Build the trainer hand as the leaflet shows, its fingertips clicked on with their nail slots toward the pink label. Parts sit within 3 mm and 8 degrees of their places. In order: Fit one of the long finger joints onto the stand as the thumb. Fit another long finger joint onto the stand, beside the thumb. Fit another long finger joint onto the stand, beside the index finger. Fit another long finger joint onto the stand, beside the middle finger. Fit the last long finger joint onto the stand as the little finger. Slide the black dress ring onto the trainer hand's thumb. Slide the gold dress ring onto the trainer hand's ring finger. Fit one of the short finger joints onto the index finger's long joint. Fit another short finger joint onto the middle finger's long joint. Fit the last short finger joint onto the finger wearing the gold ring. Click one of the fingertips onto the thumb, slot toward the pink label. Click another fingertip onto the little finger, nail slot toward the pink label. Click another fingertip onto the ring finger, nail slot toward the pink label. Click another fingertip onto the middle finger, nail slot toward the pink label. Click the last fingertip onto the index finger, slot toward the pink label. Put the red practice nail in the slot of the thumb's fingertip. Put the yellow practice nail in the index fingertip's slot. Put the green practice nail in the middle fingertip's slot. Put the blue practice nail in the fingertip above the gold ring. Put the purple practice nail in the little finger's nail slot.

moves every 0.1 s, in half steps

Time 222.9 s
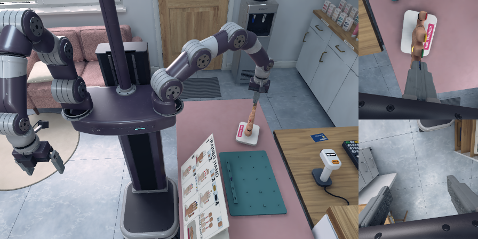C545 R383678368500600501600500505094e388572418 L596715498500600500406500534001e549612475

hold
hold
L497500499
L497504499500500500514
L497502499500500500513
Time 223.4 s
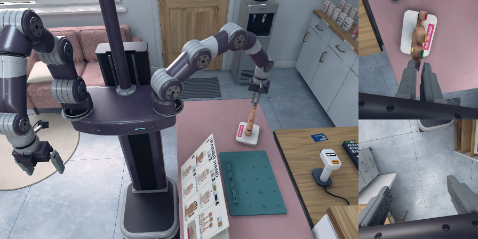C545 R383678368500600501600500505094e388572418 L596716498500600500406500534015e549612475

hold
hold
hold
hold
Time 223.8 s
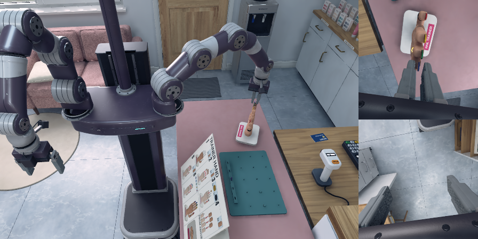C545 R383678368500600501600500505094e388572418 L596715498500600500406500534014e549612475

L497478499
L498458496
L494450487
L487456473
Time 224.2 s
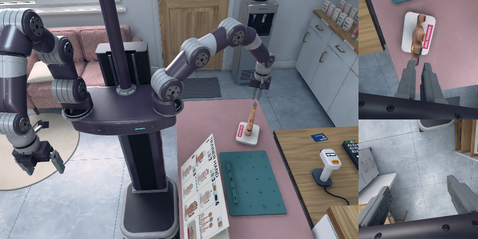C545 R383678368500600501600500505094e388572418 L596708497500600500406500534014e547607473

L476474451500498500500
L466492430500496500500
L460510413501492502500
L456522404499490503503
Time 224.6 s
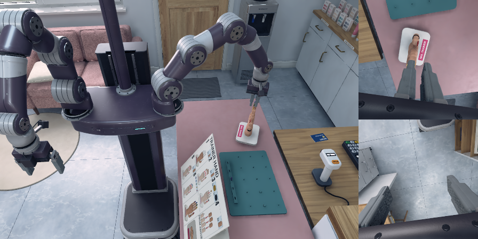C545 R383678368500600501600500505094e388572418 L588707480500600501405500530014e544599465

L457534403498490501500
L456546406498488501500
L457556412500486500500
L459566415500486500500
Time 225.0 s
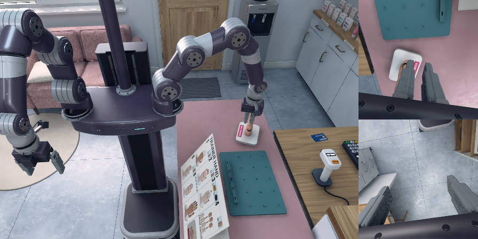C545 R383678368500600501600500505094e388572418 L579719460500600501402500521017e546599455

L463570418498486501500
L463572420497486499503
L463570420499486498500
L462570421499486498500
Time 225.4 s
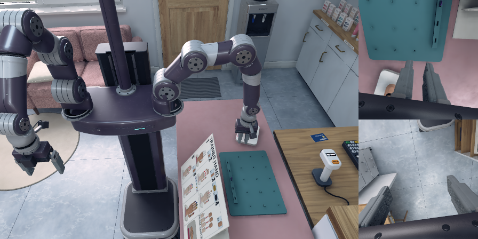C545 R383678368500600501600500505094e388572418 L572735442500600501401500510020e551609444

L462570421499486498500
L464570422500486500500
Re500502500 L463572420500488500500e517566425
Re501502502 L465570424499490498500e503566428
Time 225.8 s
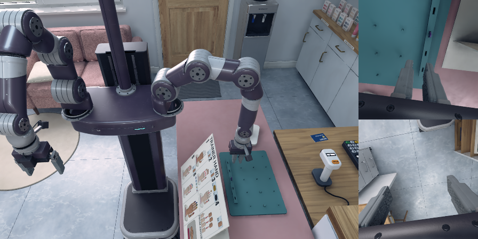C545 R383678368500600501600500505094e388572418 L565749427499600500400499501020e555622429

Re501498497 L469564437499492498500e486562440
Re500498496 L476554451e478556455
Re498498496 L487542469499498498500e482544473
L495530485e491534486
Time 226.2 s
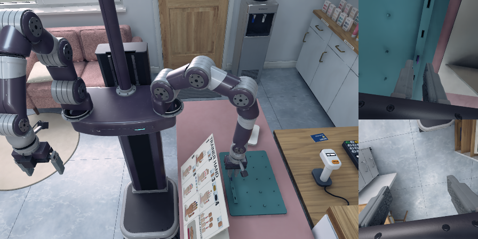C545 R383678368500600501600500505094e388572418 L559762415500600500400500497020e552634418

Re501500502 L500516496e495518498
hold
hold
hold
hold
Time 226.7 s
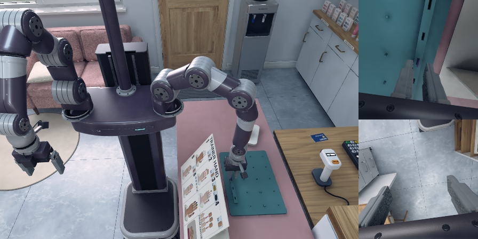C545 R383678368500600501600500505094e388572418 L560763415500600500400500497020e551637418

hold
L499498503
L497498504
hold
hold
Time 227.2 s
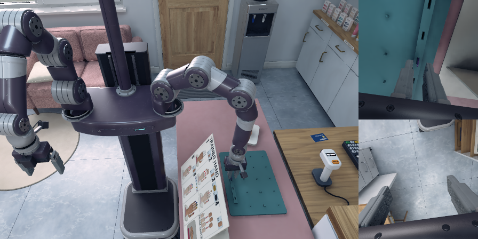C545 R383678368500600501600500505094e388572418 L559763415500600500400500497020e551637418

L498510505
L499520507
L499522507
L499520503
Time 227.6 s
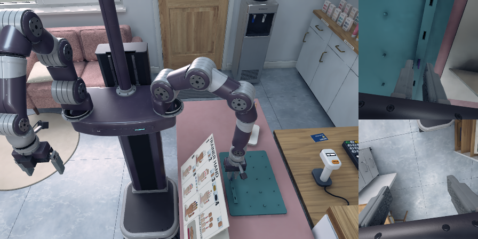C545 R383678368500600501600500505094e388572418 L560766416500600500400500497020e551641419

L496512502
hold
hold
hold
L498498501500500500480
